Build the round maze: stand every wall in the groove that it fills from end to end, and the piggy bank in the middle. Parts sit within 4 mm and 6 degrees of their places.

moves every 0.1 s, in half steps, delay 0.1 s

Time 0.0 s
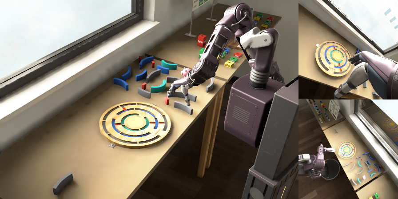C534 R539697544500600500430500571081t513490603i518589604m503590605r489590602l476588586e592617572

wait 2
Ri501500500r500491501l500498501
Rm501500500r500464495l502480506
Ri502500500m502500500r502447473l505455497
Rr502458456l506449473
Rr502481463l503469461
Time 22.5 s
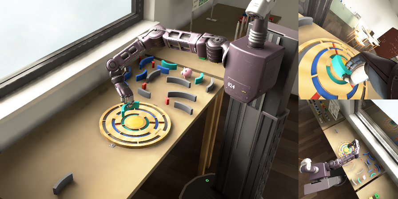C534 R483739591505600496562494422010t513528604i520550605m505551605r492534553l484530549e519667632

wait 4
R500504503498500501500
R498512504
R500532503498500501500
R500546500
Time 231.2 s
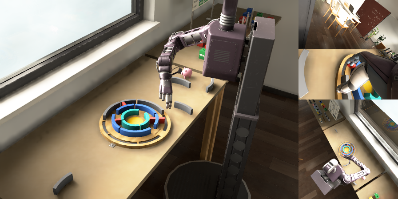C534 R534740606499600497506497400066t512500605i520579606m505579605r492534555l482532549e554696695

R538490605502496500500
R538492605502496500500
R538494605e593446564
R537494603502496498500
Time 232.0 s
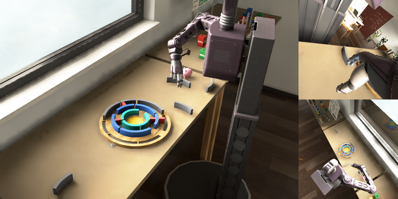C534 R550738650500600498511498401066t512500605i520579605m505579605r492534555l482533550e594676718

R535504603504496499500
R536504605502496500500
R536506605502496500500
R535506603502496500500
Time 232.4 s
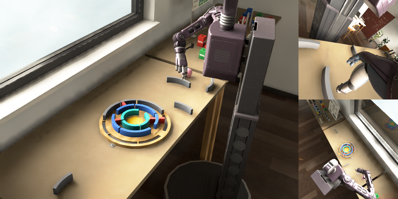C534 R558738673500600499514499401066t512500605i520579605m505579605r492534555l482533550e609667718

R535508601502496500500
R534508595502496500500
R526506575
R517506548
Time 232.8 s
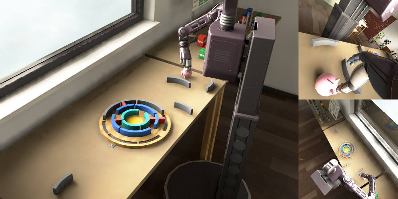C534 R566740693500600499516499401066t512500605i520579605m505579605r492534555l482533550e616663717

R506508523
R501510506
R500508498
R499504496
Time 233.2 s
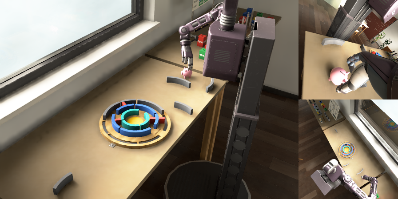C534 R567742698500600500516500401066t512500605i520579605m505579605r492534555l482533550e616663717

hold
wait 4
R498498498
hold
hold
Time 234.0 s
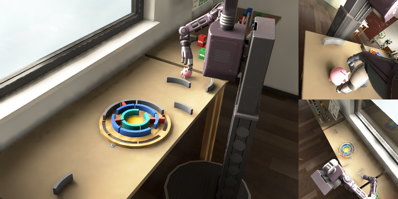C534 R567742698500600500516500401066t512500605i520579605m505579605r492534555l482533550e615663717

hold
R499526496t500505500i500496500m500495500
R497550494502498500500
R497546494i500496500m500495500
R499526496t500504500i500496500m500495500
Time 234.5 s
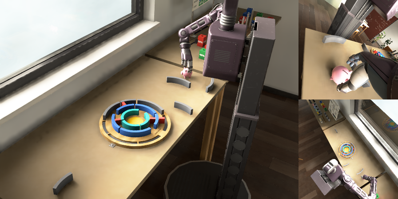C534 R567748697500600500517500401059t512504605i520575605m505575605r492534555l482533550e612667718

R502510498500500500500t500504500i500496500m500495500
R500504498t500504500i500496500m500495500
Rt500504500i500496500m500495500
R500502498t500504500i500495500m500495500
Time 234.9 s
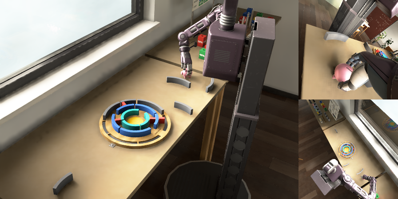C534 R567751697500600500517500401049t513508605i519570605m505569605r492534555l482533550e612667718

Rt500499500i500495500m500500501
Rt500501500i501500500m501500500
Rt500508500i500499500m500497500l500500499
Rt501515499i500496500m500494499r500500498l500500498
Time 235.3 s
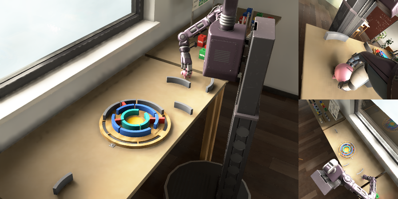C534 R567751697500600500517500401048t512508605i520568606m506567605r492534555l482533550e612667718

Rt501516498i499493499m500493498
Rm500492498r500500498l502498499
hold
hold
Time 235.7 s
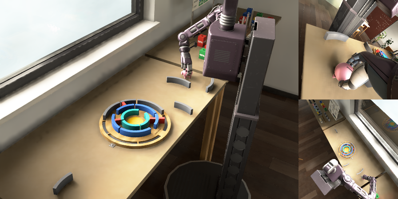C534 R567751697500600500517500401044t513510604i520568605m505567605r492534553l484531548e612667718

Rl501499501
hold
Rm500493498
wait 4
R498496498
R498494500500502500500
R500488500
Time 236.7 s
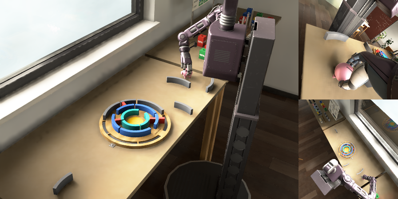C534 R567751697500600500517500401044t513510604i520568605m505567605r492534553l484531549e612667718

R500478498
R500460498
R500448498
R500462498
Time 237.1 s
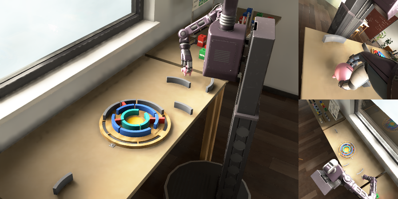C534 R567743698500600500516500401044t513510604i520568605m505567605r492534553l484531549e615664717

hold
hold
hold
R500498498
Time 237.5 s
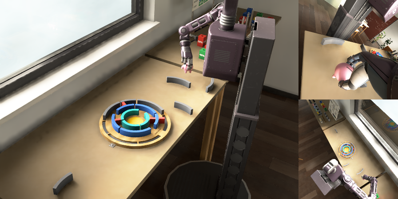C534 R567742698500600500516500401044t513510604i520568605m505567605r492534553l484531549e615663717

R497494496
R489468494500506500500
R478446490500514500500
R460452483500524500500
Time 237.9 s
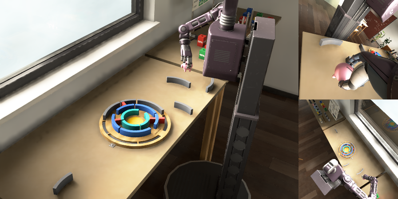C534 R564736697500600500512500401044t513510604i520568605m505567605r492534553l484531549e617662717

R445476478500532500500
R436488473500536500500
R434490472500538500500
R434490474500538502500
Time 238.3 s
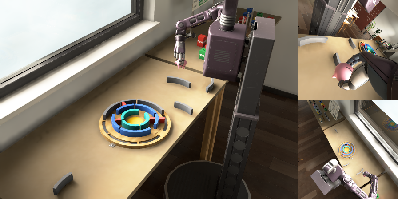C534 R552732692501600500487500401044t513510604i520568605m505567605r492534553l484531549e613664718

R436492473500538502500
R436492473500538502500
R436492473500538502500
R436492473500538500500e466508504
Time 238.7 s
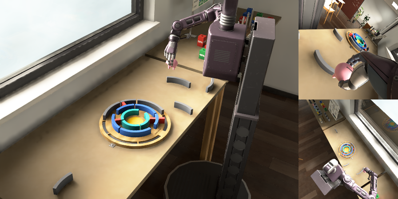C534 R539730687500600501460500408044t513510604i520568605m505567605r492534553l484531549e607667719

R436494473500538500500
R436494473500538502500
R436496473500538502500
R436496473500538500500
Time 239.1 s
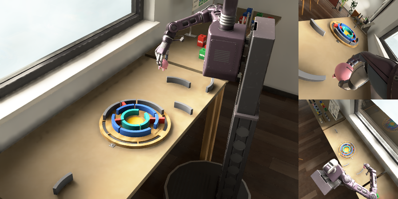C534 R525730682500600501437500422044t513510604i520568605m505567605r492534553l484531549e599669719

R438498473500538500500
R436498471500540502500
R436498473500540502500
R436500473500540500500
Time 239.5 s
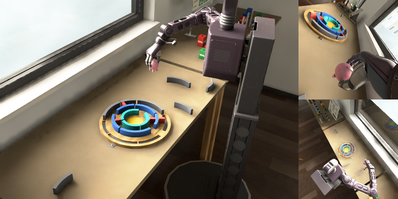C534 R512729677500600501418500442044t513510604i520568605m505567605r492534553l484531549e589673718

R438500473500538500500
R438502473500538502500
R436502473500538502500
R436504473500540500500e434518476
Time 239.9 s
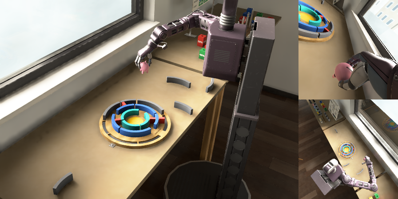C534 R498730672500600501406500467044t513510604i520568605m505567605r492534553l484531549e576677715

R438504473500540500500
R438504473502538502500
R438506473502538502500
R436506471500538500500
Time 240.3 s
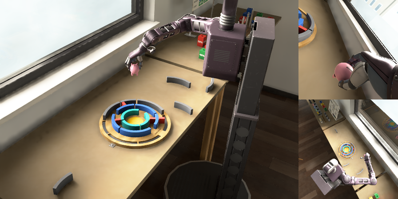C534 R485731666500600501400500494044t513510604i520568605m505567605r492534553l484531549e562682708

R438506473500538500500
R438506473500538500500
R442508474502536502500
R456504480502528502500
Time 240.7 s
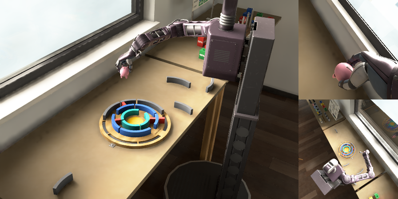C534 R472733661501600501402500521044t513510604i520568605m505567605r492534553l484531549e549686697

R473502485500518500500
R488500492500508500500
hold
hold
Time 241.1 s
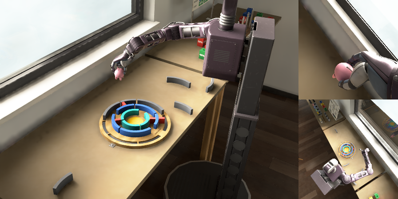C534 R468733660501600501404500529044t513510604i520568605m505567605r492534553l484531549e545686693

R502498498
hold
B499502499
B496507497
B492515494
B488524491
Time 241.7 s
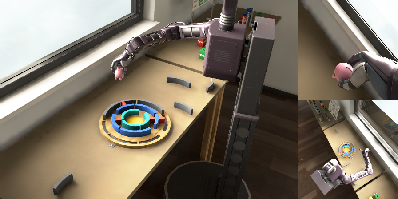C534 R469734659501600501404501530044t513510604i520568605m505567605r492534553l484531549e547686690

B485532489
B481539486
B478544483
B476549481
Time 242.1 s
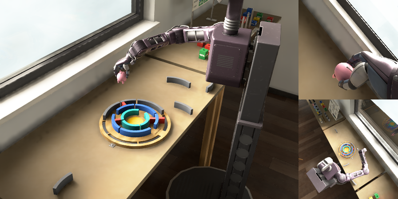C534 R473733647501600501406500533044t513510604i520568605m505567605r492534553l484531549e553686674

B474554480
B472558479
B471559478
B470561477
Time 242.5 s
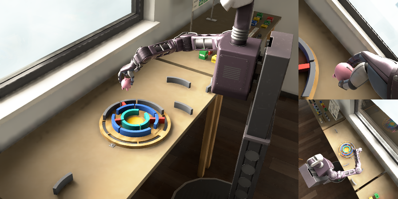C534 R481733628501600501408500539044t513510604i520568605m505567605r492534553l484531549e562686650

B470561477
B471561477
B471560477
B473555479
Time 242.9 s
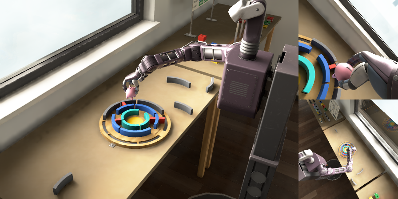C534 R488733607501600501411500546044t513510604i520568605m505567605r492534553l484531549e570686623

B475552481
B478546483
B480540485
B483533487
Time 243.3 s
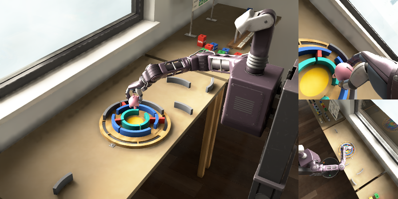C534 R492733589501600501414500551044t513510604i520568605m505567605r492534553l484531549e575686602

B486527490
B490520492
B495511496
hold
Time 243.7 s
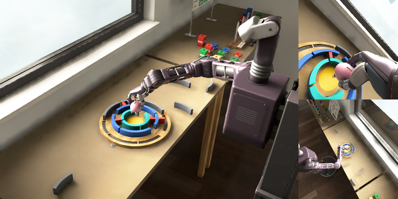C534 R494733580501600501415500553044t513510604i520568605m505567605r492534553l484531549e577686592

hold
hold
hold
hold
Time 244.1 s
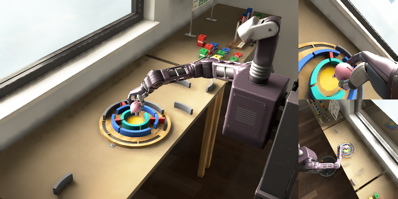C534 R493733581501600501415500553044t513510604i520568605m505567605r492534553l484531549e577686592

hold
hold
R497506493
R493510486500498500500
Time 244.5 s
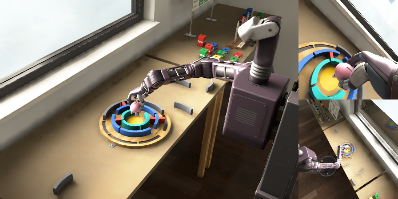C534 R493733580501600501415500553044t513510604i520568605m505567605r492534553l484531549e576687592

R493510486
hold
hold
hold
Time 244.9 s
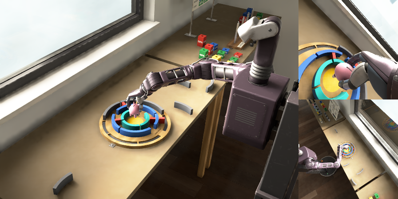C534 R492735579501600501415501552044t513510604i520568605m505567605r492534553l484531549e575687591

hold
hold
R503498496
hold
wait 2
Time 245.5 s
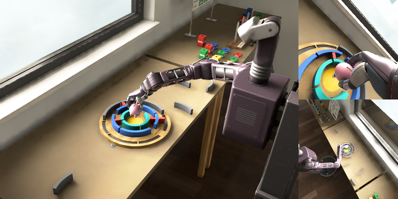C534 R492735579501600501415500552044t513510604i520568605m505567605r492534553l484531549e576687591

R503504501500504500500
R504508505500508500500
R504510503500508500500
R502510499
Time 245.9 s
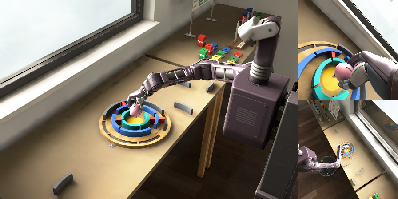C534 R493737579501600501417501556044t513510604i520568605m505567605r492534553l484531549e576688591

R501526497
R501540497
R501540497
R501530497
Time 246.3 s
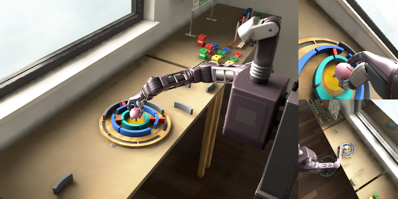C534 R493744580501600501417501556044t513510604i520568605m505567605r492534553l484531549e576692589

R501518497
R501510497
hold
hold
